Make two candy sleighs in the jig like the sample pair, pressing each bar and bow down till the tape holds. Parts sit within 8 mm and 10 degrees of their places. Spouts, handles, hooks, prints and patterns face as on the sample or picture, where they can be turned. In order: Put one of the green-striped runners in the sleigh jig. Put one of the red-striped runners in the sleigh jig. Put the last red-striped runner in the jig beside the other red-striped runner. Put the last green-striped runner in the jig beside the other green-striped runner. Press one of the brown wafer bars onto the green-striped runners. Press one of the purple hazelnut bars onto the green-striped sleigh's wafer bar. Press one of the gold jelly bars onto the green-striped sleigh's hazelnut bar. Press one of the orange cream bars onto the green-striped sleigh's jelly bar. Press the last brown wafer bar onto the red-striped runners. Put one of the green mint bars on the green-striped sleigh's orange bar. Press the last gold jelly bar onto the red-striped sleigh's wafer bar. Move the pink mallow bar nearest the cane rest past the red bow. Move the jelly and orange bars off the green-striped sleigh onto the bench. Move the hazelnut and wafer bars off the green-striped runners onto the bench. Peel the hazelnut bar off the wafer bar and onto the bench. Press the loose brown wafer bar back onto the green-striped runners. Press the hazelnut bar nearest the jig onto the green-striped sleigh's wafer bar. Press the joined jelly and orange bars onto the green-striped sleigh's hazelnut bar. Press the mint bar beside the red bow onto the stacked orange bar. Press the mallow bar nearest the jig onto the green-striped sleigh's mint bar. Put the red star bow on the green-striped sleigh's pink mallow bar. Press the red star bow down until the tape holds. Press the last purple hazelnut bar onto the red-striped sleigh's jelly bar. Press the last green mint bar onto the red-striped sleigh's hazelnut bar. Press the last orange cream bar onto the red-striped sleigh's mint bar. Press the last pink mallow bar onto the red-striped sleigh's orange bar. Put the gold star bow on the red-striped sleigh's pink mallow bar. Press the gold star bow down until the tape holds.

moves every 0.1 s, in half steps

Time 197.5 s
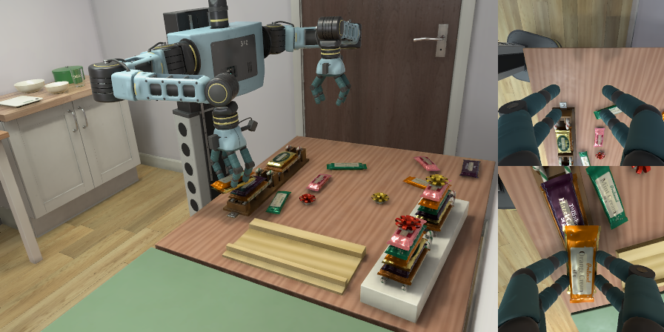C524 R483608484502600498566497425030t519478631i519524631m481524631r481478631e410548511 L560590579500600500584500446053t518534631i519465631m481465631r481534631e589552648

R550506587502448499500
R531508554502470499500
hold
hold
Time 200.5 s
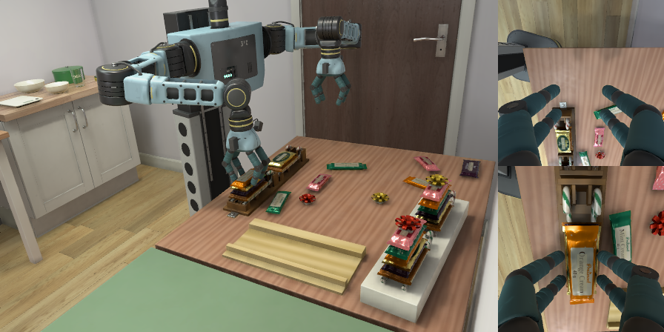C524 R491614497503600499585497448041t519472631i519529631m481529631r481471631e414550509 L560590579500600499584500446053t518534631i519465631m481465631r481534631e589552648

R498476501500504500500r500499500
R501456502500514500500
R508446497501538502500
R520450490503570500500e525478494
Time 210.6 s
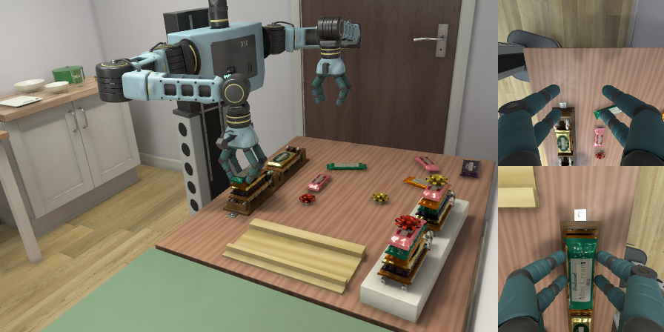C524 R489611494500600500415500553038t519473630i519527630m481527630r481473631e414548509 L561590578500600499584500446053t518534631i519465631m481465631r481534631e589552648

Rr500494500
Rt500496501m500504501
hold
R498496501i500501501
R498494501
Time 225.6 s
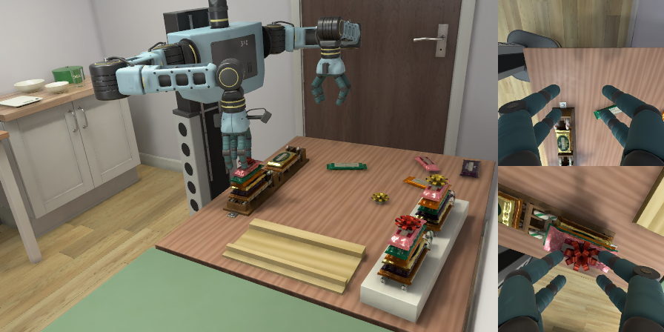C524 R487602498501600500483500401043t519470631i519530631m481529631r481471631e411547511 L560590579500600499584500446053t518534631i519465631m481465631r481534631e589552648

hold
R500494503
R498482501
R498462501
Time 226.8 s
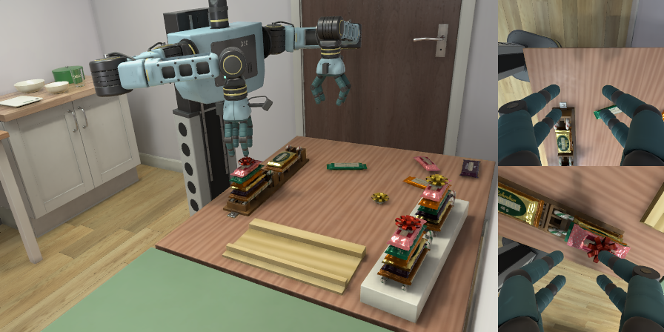C524 R488597505500600500484500401043t519470631i519530631m481529631r481471631e412545511 L560590579500600499584500446053t518534631i519465631m481465631r481534631e589552648

R498514501
R498508501
Ri500501501
hold
hold
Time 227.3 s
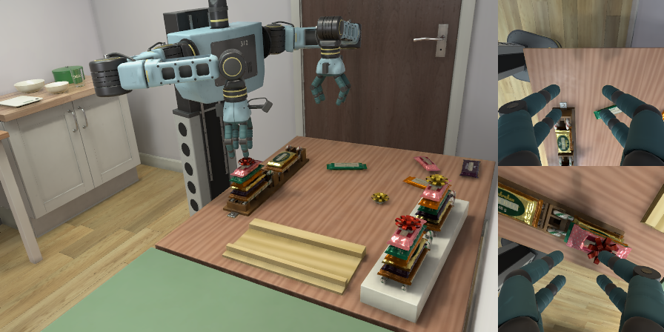C524 R488598505500600500484500401043t519470631i519530630m481529631r481471631e411545511 L560590579500600499584500446053t518534631i519465631m481465631r481534631e589552648

R498492501
R498482501
R498470501i500501501
R500464503
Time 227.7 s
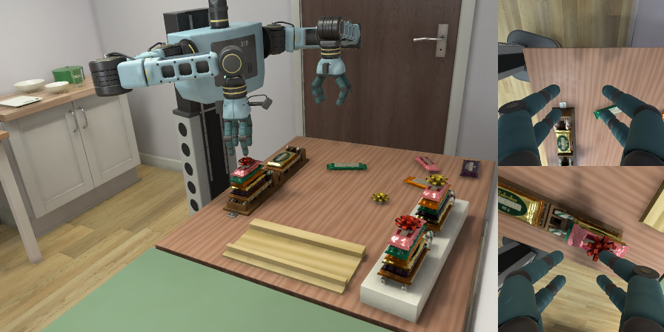C524 R488595505500600500484500401044t519470631i519531631m481529631r481471631e411544511 L561590578500600500584500446053t518534631i519465631m481465631r481534631e589552648

R500464503
R500468503
R500478503
hold
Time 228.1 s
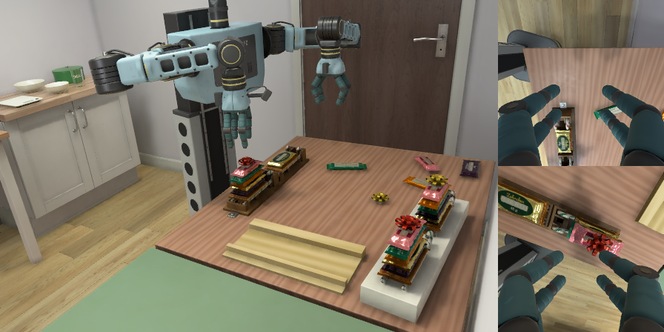C524 R488590505500600500484500401044t519470631i519531632m481529631r481471631e412543511 L560590579500600499584500446053t518534631i519465631m481465631r481534631e589552648

hold
hold
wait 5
B499502497
B495508488
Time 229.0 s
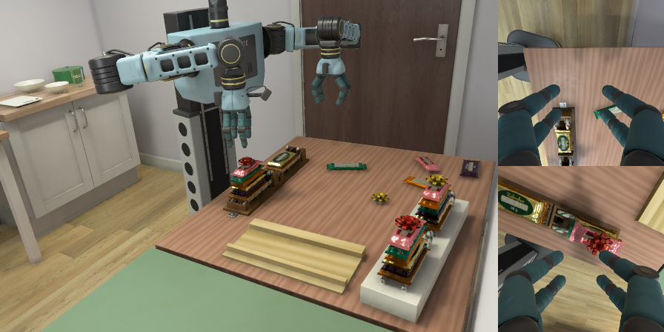C524 R488590505500600500484501401044t519470631i519531632m481529631r481471631e412543511 L560590578500600500584500446053t518534631i519465631m481465631r481534631e589552648

B490517475
R500496507 B485527462
B481535451
B477542441
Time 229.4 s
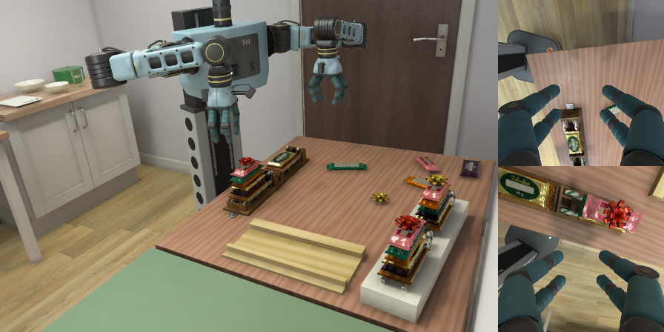C524 R477590517500600500472500404044t519470631i519531632m481529631r481471631e404543528 L558590581500600499577500436053t518534631i519465631m481465631r481534631e595552647

B475547432
B473552426
B472554423
B472555423
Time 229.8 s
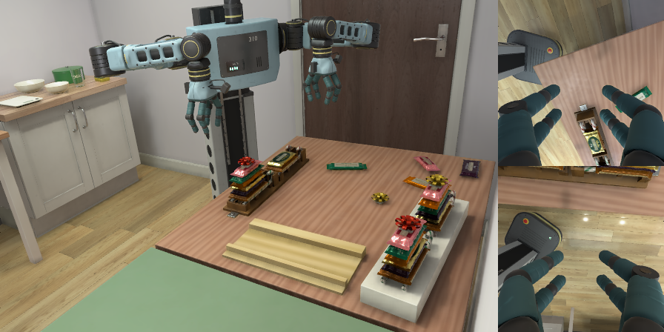C524 R462590541500600500452501412044t519470631i519531632m481529631r481471631e393543566 L555590585500600500561500421053t518534631i519465631m481465631r481534631e604552641

B473554424
B474552427
B475547433
B478541442
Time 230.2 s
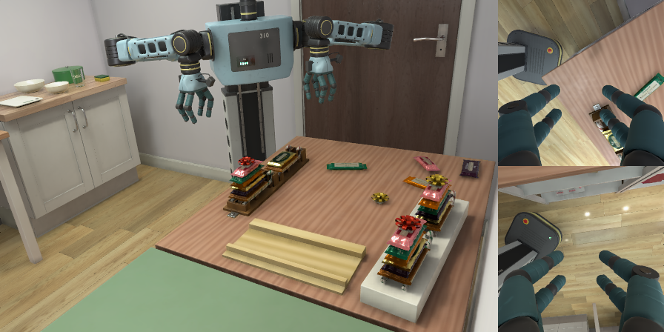C524 R453590566500600500435500424044t519470631i519531632m481529631r481471631e391543606 L553590590499600500543500410053t518534631i519465631m481465631r481534631e613552634

B482533452
B486525463
B491516476
B496508489
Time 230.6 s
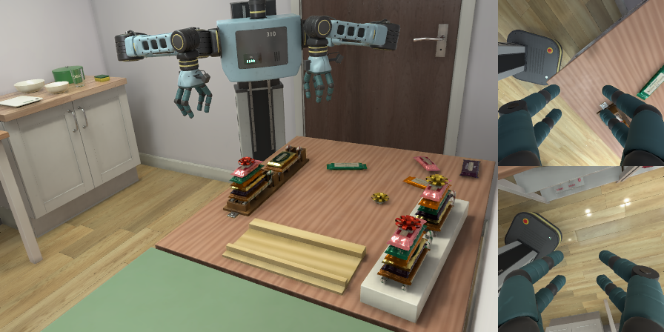C524 R451590577500600500428500431044t519470631i519531632m481529631r481471631e393543627 L553590592499600500534500406053t518534631i519465631m481465631r481534631e617552629

B499506492
B501513484
B502524470
B503535457
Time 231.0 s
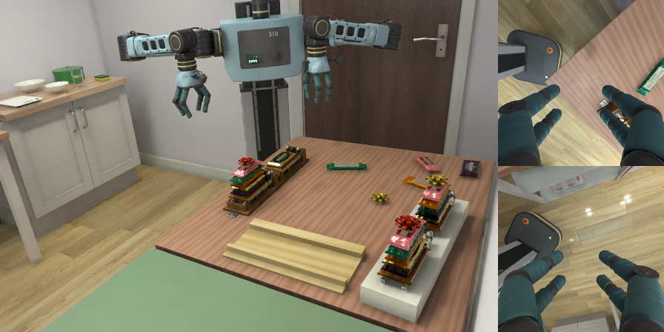C524 R449590581501600500423501436044t519470631i519531632m481529631r481471631e395543633 L552590589500600500528500404053t518534631i519465631m481465631r481534631e619552624

B503544446
B504551437
B506557430
B507561425
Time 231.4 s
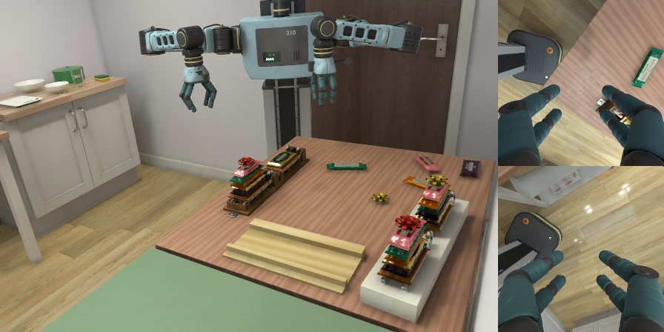C524 R453590593500600500413500451044t519470631i519531632m481529631r481471631e408543653 L556590582500600500510500400053t518534631i519465631m481465631r481534631e627552605

B507562422
B507562422
B507560424
B506557429
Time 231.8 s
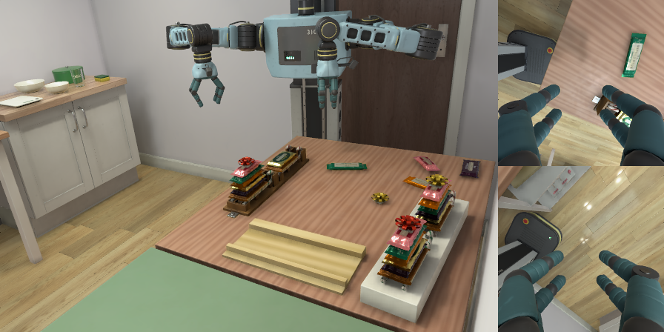C524 R460590606500600500404500472044t519470631i519531632m481529631r481471631e429543675 L557590572499600500487500401053t518534631i519465631m481465631r481534631e631552578

B505551437
B504544446
B503535456
B502525468
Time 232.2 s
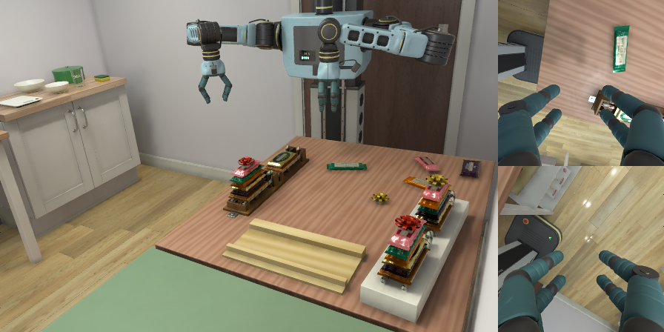C524 R466590614500600500401500487044t519470631i519531632m481529631r481471631e447543688 L557590565499600500472500404053t518534631i519465631m481465631r481534631e631552559

B501515481
hold
hold
hold
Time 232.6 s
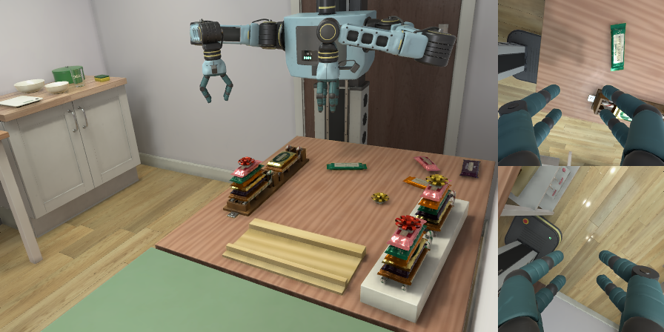C524 R466590615500600500401500489044t519470631i519531632m481529631r481471631e451543690 L556590565499600500470500405053t518534631i519465631m481465631r481534631e630552555

hold
hold
hold
hold
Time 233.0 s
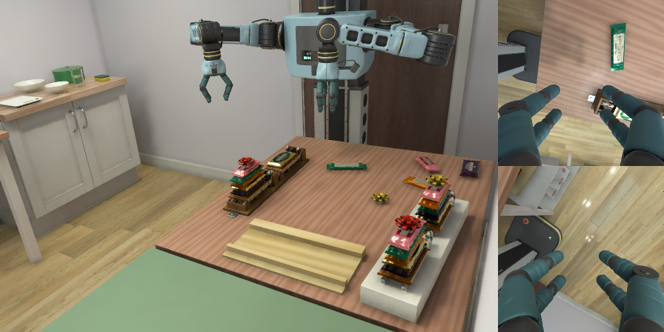C524 R466590615500600500401500489044t519470631i519531632m481529631r481471631e451543690 L556590565499600500470500405053t518534631i519465631m481465631r481534631e630552555

hold
L527508490500510500500t500504500i500496500m500497500r500504500
L557520474500524500500t500514500i500487500m500487500r500513500
L594534456500542500500i500487500
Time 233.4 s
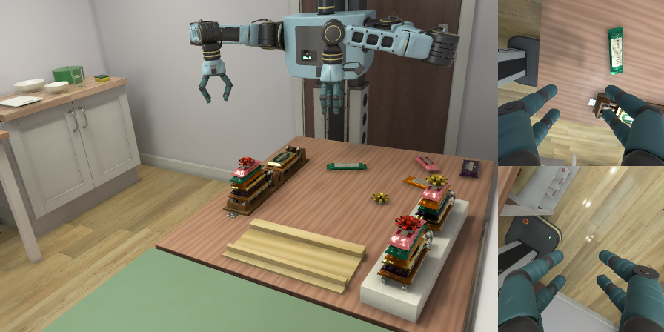C524 R466590615501600500401501489044t519470631i519531632m481529631r481471631e451543690 L561592562499600500463500407066t518542631i519459631m481460631r481540631e634553556

L618542445500556500500r500510500
L631546439500568500500t500503500
L635546438499574498500
L634546436497580500500
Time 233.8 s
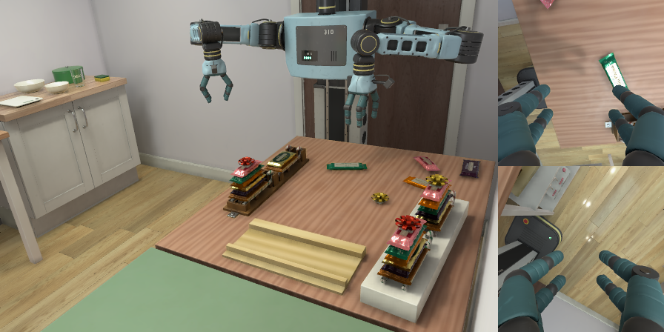C524 R466590615500600500401500489044t519470631i519531632m481529631r481471631e451543690 L582600551499600501431500428079t518548631i519453631m481453631r481547631e655554564

L634546436497584500500
L632546438499586498500
L632546438499586498500
L632546438499586498500
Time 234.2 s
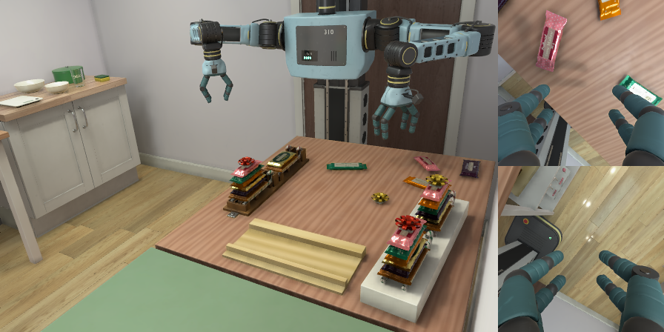C524 R466590615500600500401500489044t519470631i519531632m481529631r481471631e451543690 L604608540499600501405499469079t518548631i519452631m481453631r481547631e670552576

L634548436497586500500
L635548438497586500500
L635548438497582500500
L632550438497578500500
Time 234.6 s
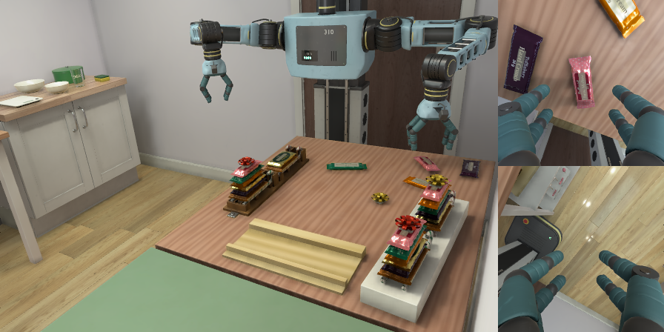C524 R466590615500600500401500489044t519470631i519531632m481529631r481471631e451543690 L626616529499600501401499517079t518548631i519452631m481453631r481547631e677549585

L628550438497570500500
L611548448498556497500
L587540460499542498500
L551526476499526498500
